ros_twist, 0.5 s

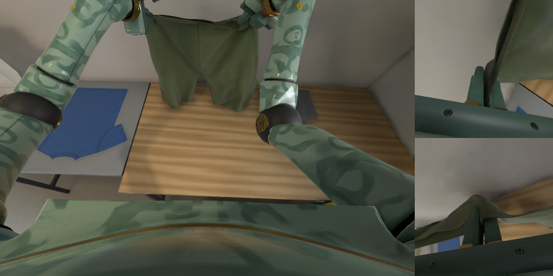R 675 -100 1200, 68 38 -63, 1 -87 -50, 5. L 683 201 1202, 83 -9 -55, -56 -3 -83, 4. Base. Camera 103 2 1454, 49 1 -87, 2 -100 0

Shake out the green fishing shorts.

right_twist: {linear: {x: -0.126, y: 0.002, z: -0.131}, angular: {x: -0.12, y: 0.11, z: 0.13}}
right_gripper: {position: 0.007}
left_twist: {linear: {x: -0.125, y: 0.001, z: -0.129}, angular: {x: 0.00, y: 0.06, z: 0.01}}
left_gripper: {position: 0.006}
cmd_vel: {linear: {x: 0.000, y: 0.000}, angular: {z: 0.000}}
